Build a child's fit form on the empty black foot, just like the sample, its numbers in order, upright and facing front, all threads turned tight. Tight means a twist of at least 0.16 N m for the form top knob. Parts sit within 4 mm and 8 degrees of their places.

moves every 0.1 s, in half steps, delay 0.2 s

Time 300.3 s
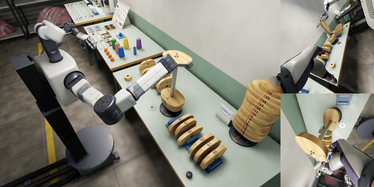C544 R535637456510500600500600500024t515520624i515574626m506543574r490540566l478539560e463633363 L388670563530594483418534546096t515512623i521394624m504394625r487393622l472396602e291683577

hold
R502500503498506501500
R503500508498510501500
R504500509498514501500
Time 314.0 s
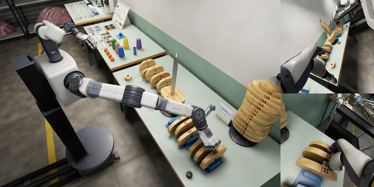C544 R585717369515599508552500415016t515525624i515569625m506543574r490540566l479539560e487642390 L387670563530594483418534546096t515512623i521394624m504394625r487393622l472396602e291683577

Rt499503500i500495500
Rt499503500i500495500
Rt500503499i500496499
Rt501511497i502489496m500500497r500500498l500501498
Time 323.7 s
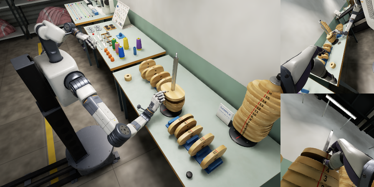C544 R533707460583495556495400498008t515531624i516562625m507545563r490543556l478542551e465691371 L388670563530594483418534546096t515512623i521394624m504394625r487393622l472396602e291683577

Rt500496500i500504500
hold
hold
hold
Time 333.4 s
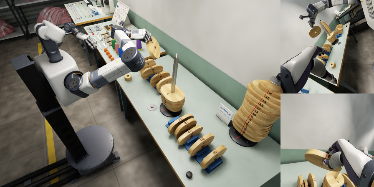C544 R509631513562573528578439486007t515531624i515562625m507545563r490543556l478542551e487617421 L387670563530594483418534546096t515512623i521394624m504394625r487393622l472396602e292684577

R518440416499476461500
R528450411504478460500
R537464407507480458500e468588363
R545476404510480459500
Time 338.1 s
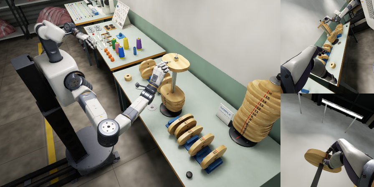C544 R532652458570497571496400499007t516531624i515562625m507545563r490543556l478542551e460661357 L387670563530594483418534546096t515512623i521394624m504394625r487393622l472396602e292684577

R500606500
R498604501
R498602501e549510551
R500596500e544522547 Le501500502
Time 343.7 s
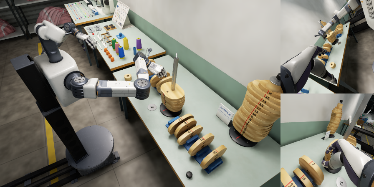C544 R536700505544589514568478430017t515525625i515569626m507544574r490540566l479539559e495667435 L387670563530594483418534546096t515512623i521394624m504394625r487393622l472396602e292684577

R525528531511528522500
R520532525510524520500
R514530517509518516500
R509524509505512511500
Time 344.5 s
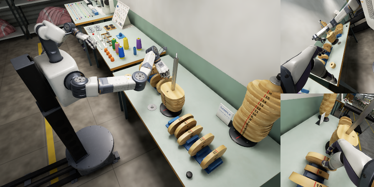C544 R543710514526596514546500411017t515525625i515569626m507544574r490540566l479539559e490671453 L388670563530594483418534546096t515512623i521394624m504394625r487393622l472396602e292684577

hold
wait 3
R502508499
R502516499
R502526499e499506498
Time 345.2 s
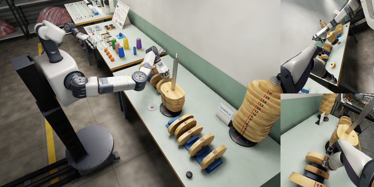C544 R542710514526596514546500411017t515525625i515569626m507544574r490540566l479539559e490671453 L387670563530594483418534546096t515512623i521394624m504394625r487393622l472396602e292684577

R500532500e499506498
R500528500
R500520500
hold
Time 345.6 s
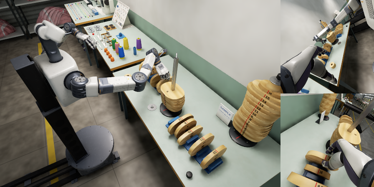C544 R543716514526596513546500411017t515525625i515569626m507544574r490540566l479539559e490673452 L388670563530594483418534546096t515512623i521394624m504394625r487393622l472396602e292684577

hold
hold
Rt500507500i500494500
R500502500
Rt500507499i500494499
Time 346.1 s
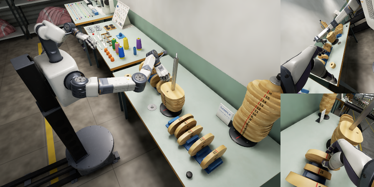C544 R543718514526596514546500411016t515525625i515568626m507544574r490540566l479539559e490673453 L387670563530594483418534546096t515512623i521394624m504394625r487393622l472396602e292684577

Rt500502499
Rt501510497i501491497m500500499r500501499
Rt502518495i503483495m500500497r500500497l500500498
Rt502523492i503478492
Ri503479492m500500497r500500497l501500497
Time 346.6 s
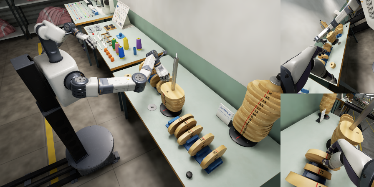C544 R543718514526596514546500411008t515531625i515563625m507544573r490540565l479539559e490673453 L388670563530594483418534546096t515512623i521394624m504394625r487393622l472396602e292684577

Rm500500497r500500497
Ri504479492m500500497r500500497l501501498
Rm500500497r500500497l500500498
hold
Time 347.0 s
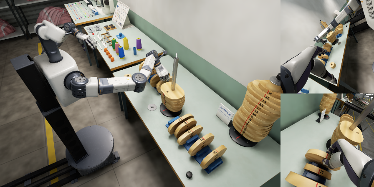C544 R543718514526596514546500411007t515531624i515562625m507544569r490540561l479539556e490673453 L388670563530594483418534546096t515512623i521394624m504394625r487393622l472396602e292684577

R500492500m500500497r500501497l500500498
R500480500
R500462500m500500497l500501498
R500448500
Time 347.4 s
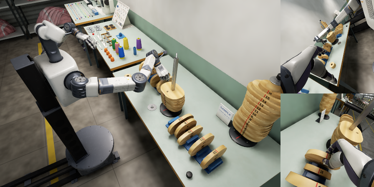C544 R543716514526596514546500411007t515532624i516563625m507544566r490541558l479540553e490673453 L388670563530594483418534546096t515512623i521394624m504394625r487393622l472396602e292684577

R497440500498496497500m500501498r499501499l500501499
R494442499497492492500
R490434497495484486500
R485422493491476484500t503521492r500502499l500501499e514462468
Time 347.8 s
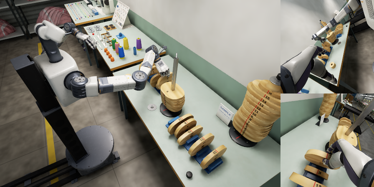C544 R542705514528595513549498413007t514532624i516563625m507545563r490541557l478541552e491668452 L388670563530594483418534546096t515512623i521394624m504394625r487393622l472396602e292684577

R477408489490468483500
R471400486487464482500e515448455
R464400484486460480500e514446451
R460404482486460480500e509444447
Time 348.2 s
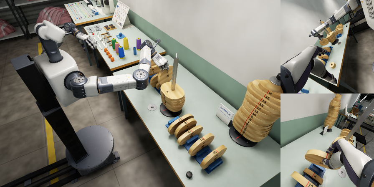C544 R538686512537592514566485426007t515532624i516563625m507545563r490543556l478542551e494659443 L388670563530594483418534546096t515512623i521394624m504394625r487393622l472396602e292684577

R458406479484460482500e506450447
R457404477484460482500e502450444
R455406475486462480500
R455406471487462478500
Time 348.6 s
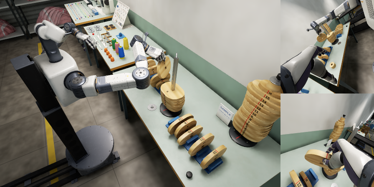C544 R529665508546587516581467451007t515532624i516563625m507545563r490543556l478542551e496648431 L388670563530594483418534546096t515512623i521394624m504394625r487393622l472396602e292684577

R455406468487464475500
R454408464487464472500e490462434
R457410460489466471500t504521493
R461410456491468470500
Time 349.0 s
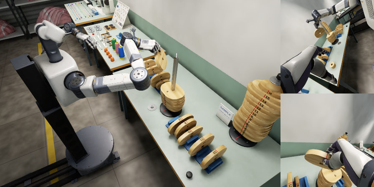C544 R520645501556580522583448479007t515532624i516563625m507545563r490543556l478542551e494640418 L388670563530594483418534546096t515512623i521394624m504394625r487393622l472396602e292684577

R466412453493470466500
R472416447496472463500
R483422441499474461500
R494430436502476462500
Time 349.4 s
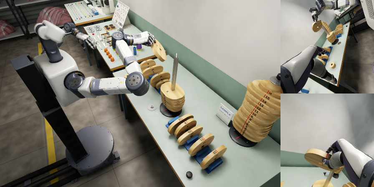C544 R513625491569566532569428500008t516531624i516563625m507545563r490543556l478542551e490637401 L388670563530594483418534546096t515512623i521394624m504394625r487393622l472396602e292684577

R508440433505478459500
R521452429510480459500
R535468428514480458500
R549484428517482458500
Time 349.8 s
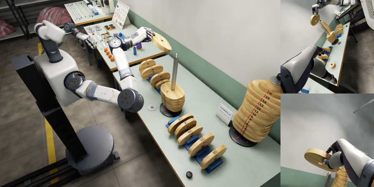C544 R514611477579542545544411507008t517531624i516562625m507545563r490543556l478542551e480646378 L388670563530594483418534546096t515512623i521394624m504394625r487393622l472396602e292684577

R554506434515482462500
R550524447511484467500
R545534460509486471500e453526462 Le500500500
R538544471506486474500
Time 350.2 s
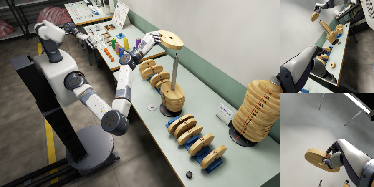C544 R525610463580515558518402501008t517532624i516563625m507545563r490543556l478542551e463655359 L388670563530594483418534546096t515512623i521394624m504394625r487393622l472396602e292684577

R531554478502486479500
R518550487500488486500t500521493
R507534495499492488500
R498514501500496493500
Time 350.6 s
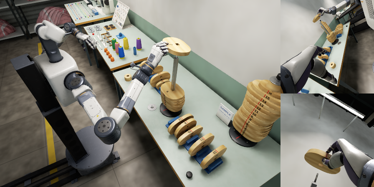C544 R532621458575502566503400500008t517531624i516562625m507545563r490543556l478542551e458659355 L388670563530594483418534546096t515512623i521394624m504394625r487393622l472396602e292684577

R498504501
hold
hold
hold
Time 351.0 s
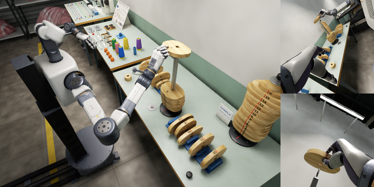C544 R532623459574500567500400500008t517531624i516562625m507545563r490543556l478542551e457659355 L388670563530594483418534546096t515512623i521394624m504394625r487393622l472396602e292684577

hold
hold
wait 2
R500508500503500493500
R500518500505500489500
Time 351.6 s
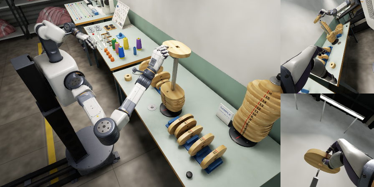C544 R532623458574500567500400500008t517531624i516562625m507545563r490543556l478542551e457659355 L388670563530594483418534546096t515512623i521394624m504394625r487393622l472396602e292684577

R500526500503500488500
R500532500503500488500
R500536500
R500536503502498496500
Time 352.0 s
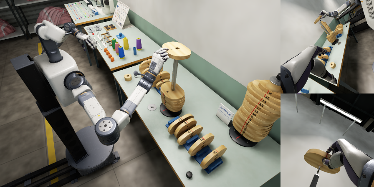C544 R532628458574493567492400498008t517531624i516562625m507545563r490543556l478542551e458659355 L388670563530594483418534546096t515512623i521394624m504394625r487393622l472396602e292684577

R498536501t499521493
R500536500
R500530500
R500524500
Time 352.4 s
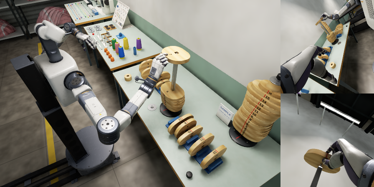C544 R532636459573491567491400497008t516531624i516563625m507545563r490543556l478542551e459659356 L388670563530594483418534546096t515512623i521394624m504394625r487393622l472396602e292684577

hold
R500502500
hold
hold
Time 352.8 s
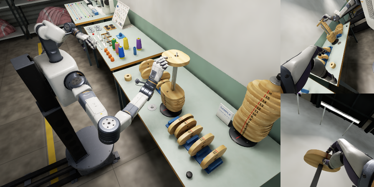C544 R532639459573491567491400497008t515531624i516563625m507545563r490543556l478542551e460658356 L388670563530594483418534546096t515512623i521394624m504394625r487393622l472396602e292684577

hold
R500510500
R499524498
R500542500
R500560500
R498578501
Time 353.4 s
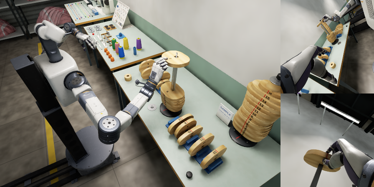C544 R532643458573491567491400497008t515531624i516563625m507545563r490543556l478542551e460658357 L388670563530594483418534546096t515512623i521394624m504394625r487393622l472396602e292684577

R500590500500502500500
R500598500t503521493
R500600500
R500600500
